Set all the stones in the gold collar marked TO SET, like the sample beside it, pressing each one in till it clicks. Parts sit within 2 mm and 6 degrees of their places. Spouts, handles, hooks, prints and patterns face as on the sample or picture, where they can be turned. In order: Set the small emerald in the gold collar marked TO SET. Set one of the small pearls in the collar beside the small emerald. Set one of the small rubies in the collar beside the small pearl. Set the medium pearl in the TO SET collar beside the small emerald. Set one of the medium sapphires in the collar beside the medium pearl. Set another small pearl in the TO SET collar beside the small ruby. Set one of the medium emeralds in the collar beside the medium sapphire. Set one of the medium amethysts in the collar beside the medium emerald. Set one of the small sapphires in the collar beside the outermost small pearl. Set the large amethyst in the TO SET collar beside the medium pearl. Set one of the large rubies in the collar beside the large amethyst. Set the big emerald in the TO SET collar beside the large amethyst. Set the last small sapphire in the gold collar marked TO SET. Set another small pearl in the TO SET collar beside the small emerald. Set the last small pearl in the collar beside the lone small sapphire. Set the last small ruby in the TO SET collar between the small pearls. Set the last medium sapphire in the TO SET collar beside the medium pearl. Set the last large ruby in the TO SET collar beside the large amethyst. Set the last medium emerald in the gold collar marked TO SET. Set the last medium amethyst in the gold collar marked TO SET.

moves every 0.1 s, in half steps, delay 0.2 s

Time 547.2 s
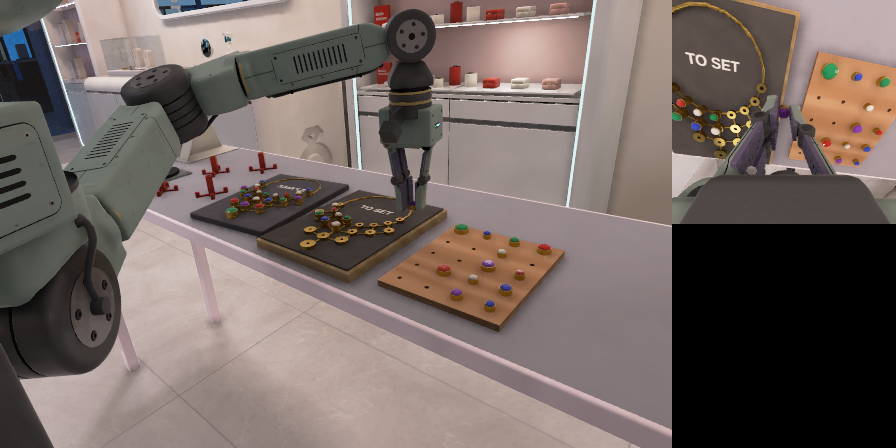C524 R521566422501600500584500446014e434520415

R411500556
R411500556e428500491
R417500554
R420502551
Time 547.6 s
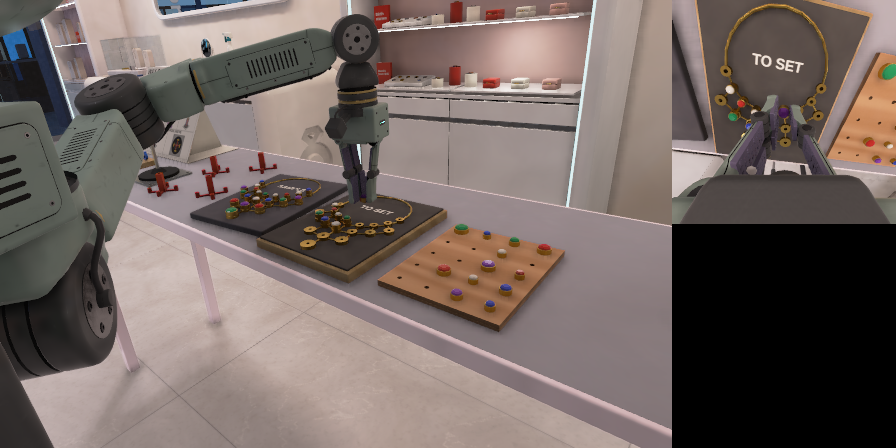C524 R502565434501600500584499446014e417522415

R433506544
R449510535
R469514520
R487514509
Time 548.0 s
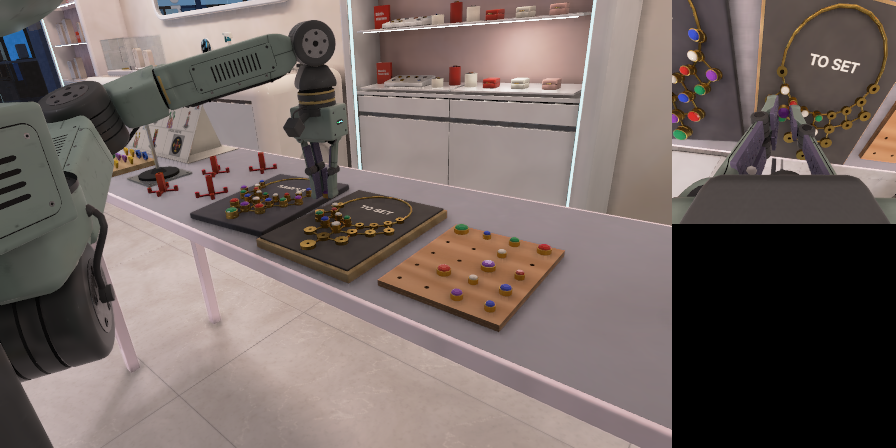C524 R485567446501600500584499446014e402524413

R496510503
hold
hold
hold
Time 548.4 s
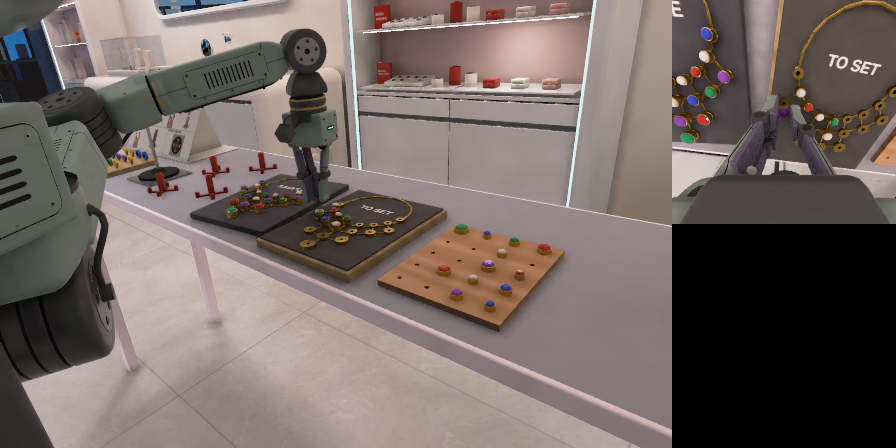C524 R483569447500600500584500446014e401525413

R500512500
R500524500
R500524500
R500518500
R500516500
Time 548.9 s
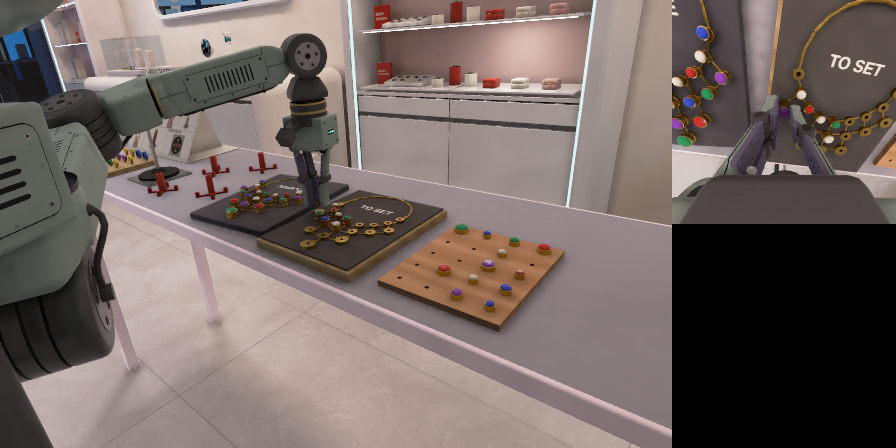C524 R483571447500600500584500446014e401526413

R500518500
R500520500
R500526500
hold
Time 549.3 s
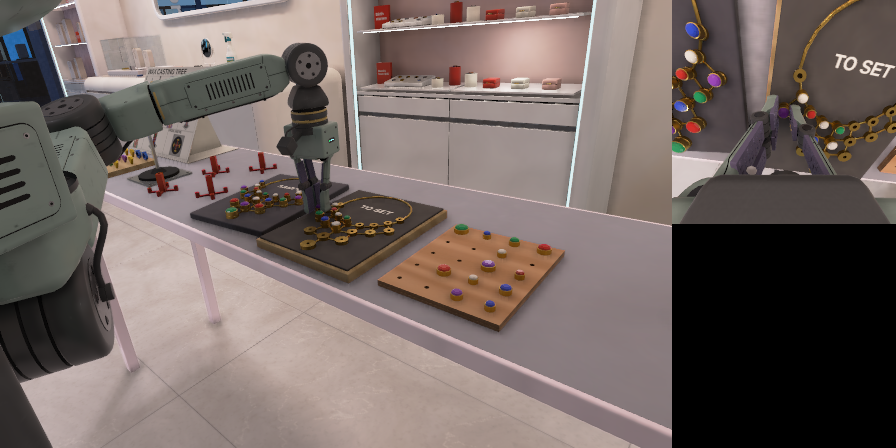C524 R483574447500600500584500446014e400527413

R500524500
R500514500
R500502500
R500498500
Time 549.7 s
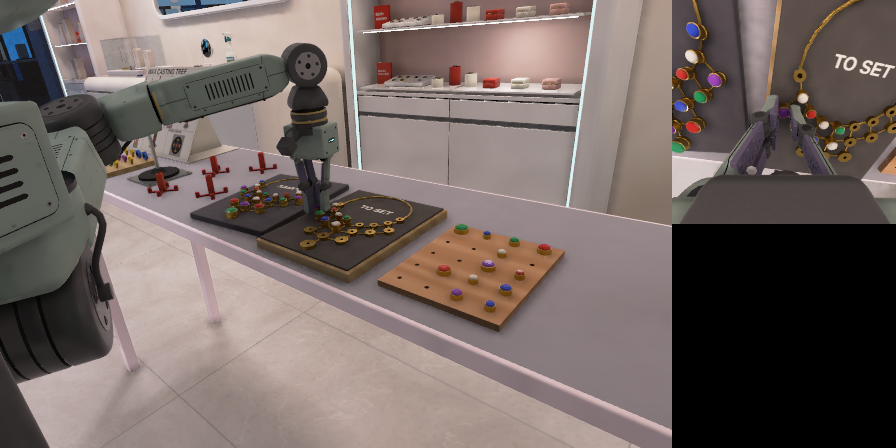C524 R483574447500600501584500446014e400528413

R500496500
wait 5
R500498500500500500510
R500498500500500500506
hold
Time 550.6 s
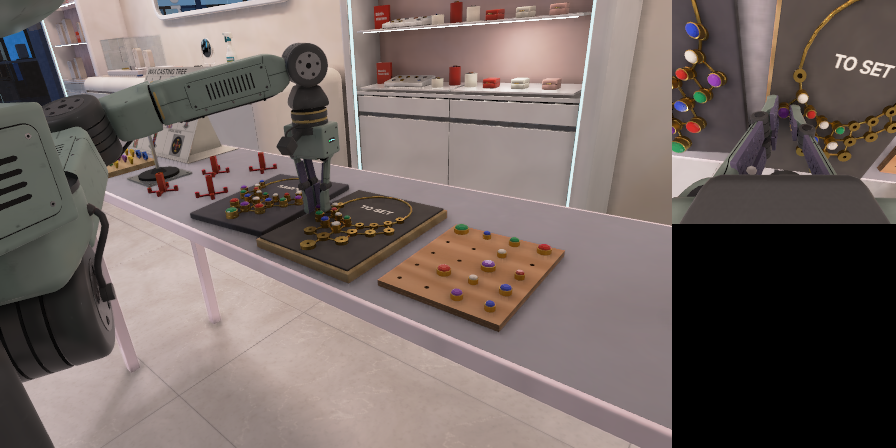C524 R483574447500600500584500446014e400527413

hold
R500494500
R500484500
R512474495
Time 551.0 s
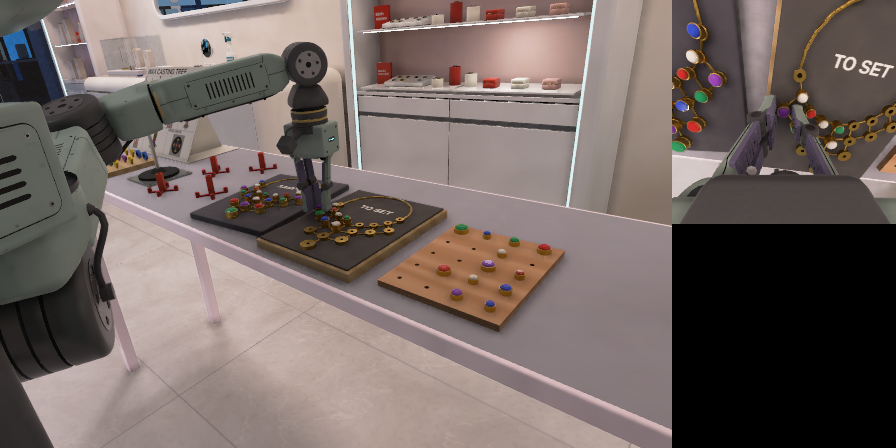C524 R483574447500600500584500446020e400527413

R532472485
R556478473500500500503
R574486464
R587492457
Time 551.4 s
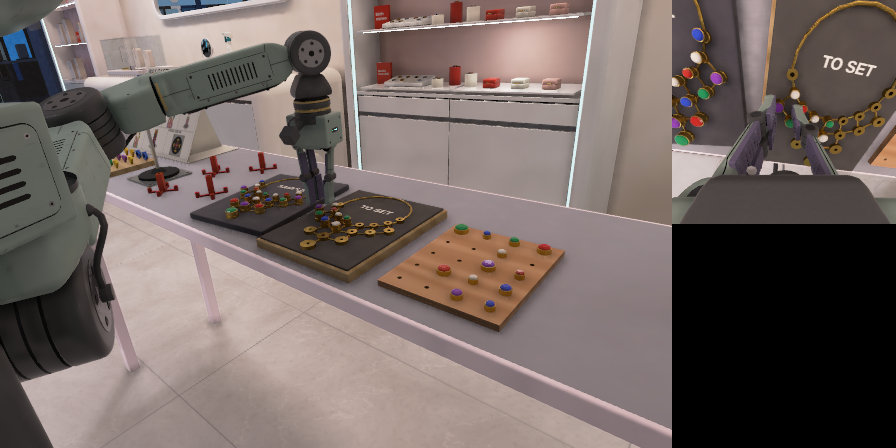C524 R488568445500600500584500446020e406524414

R590498456
R592502455
R592502455
R595500454
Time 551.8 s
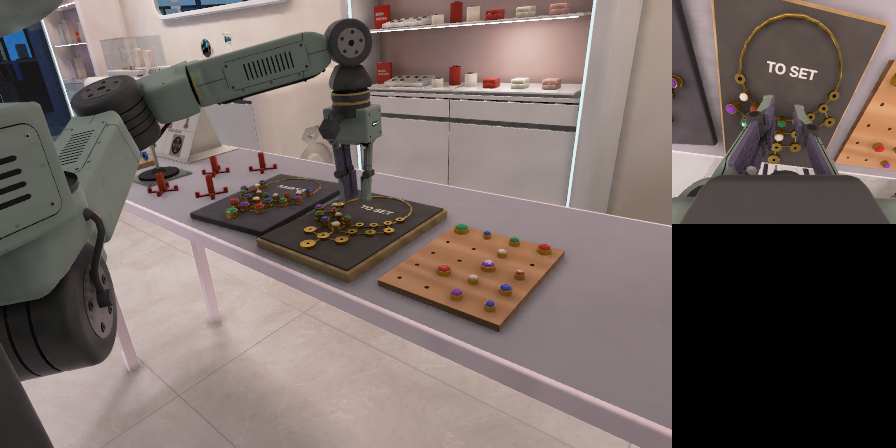C524 R504567436500600500584500446023e418522416

R591498457
R592500455
R590500456
R590502456
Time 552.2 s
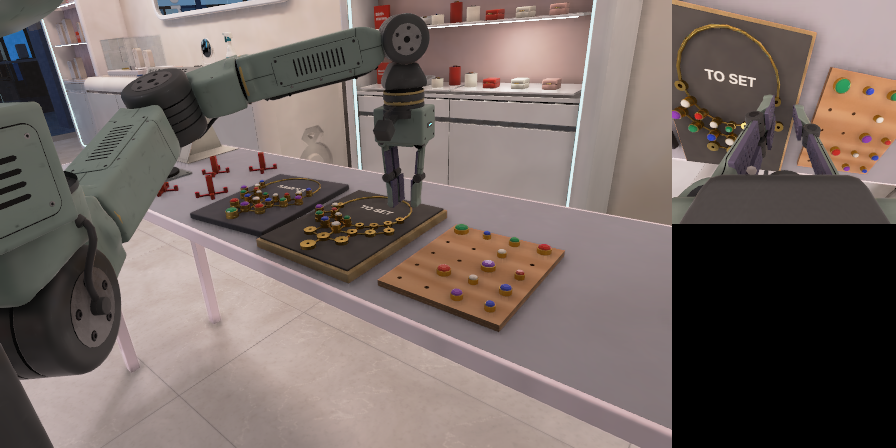C524 R524567427500600500584500446023e436521415

R586504458
R575512462
R556524473
R532528485
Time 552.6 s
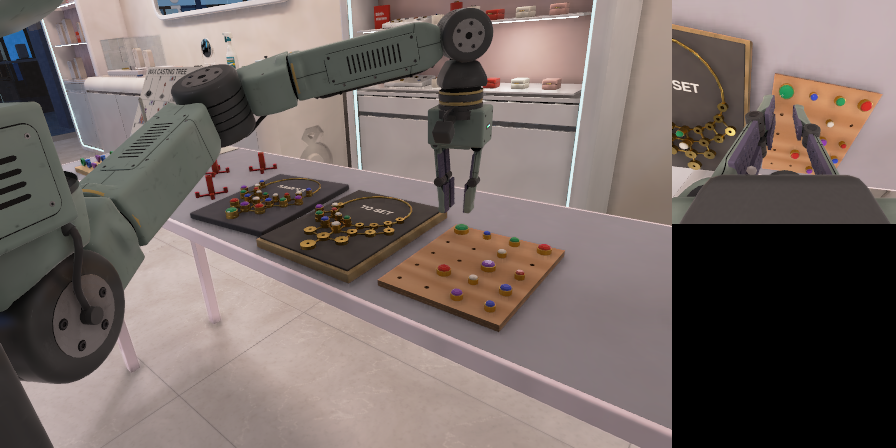C524 R543567417500600500584500446023e455522411

R514524494
R504516497
R501508498
R500502500
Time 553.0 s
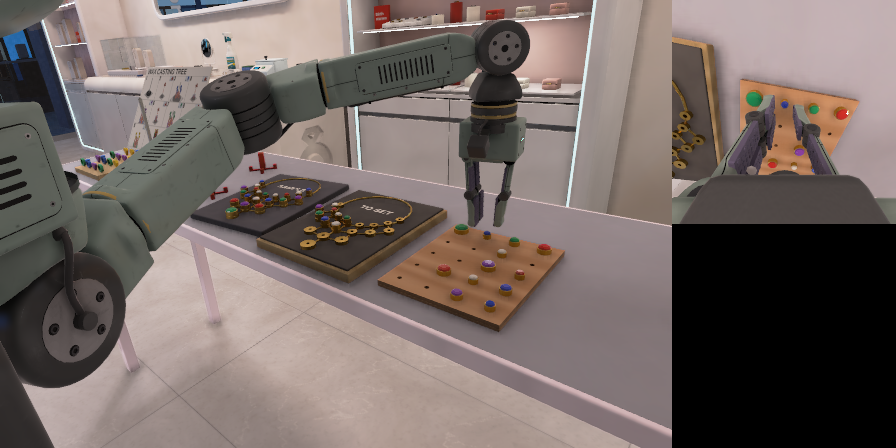C524 R552572413500600500584500446023e462524409

hold
hold
R500512500
R500524500
R499526502
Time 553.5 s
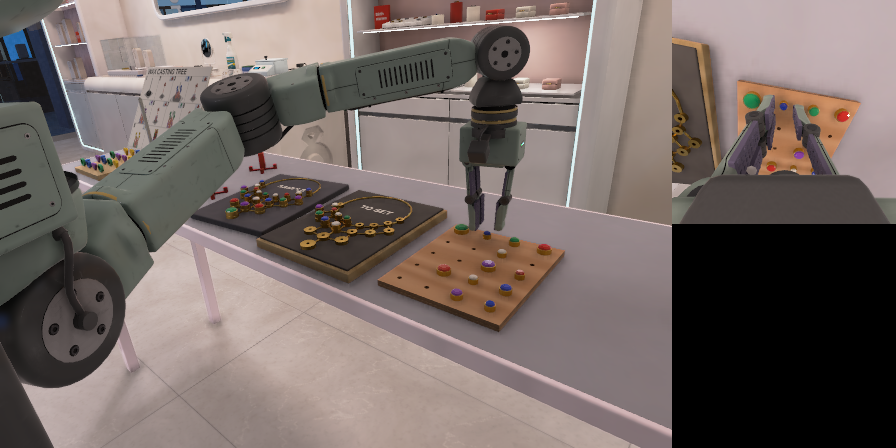C524 R552573413500600500584500446023e462525409

R499516502
R500508500
hold
hold
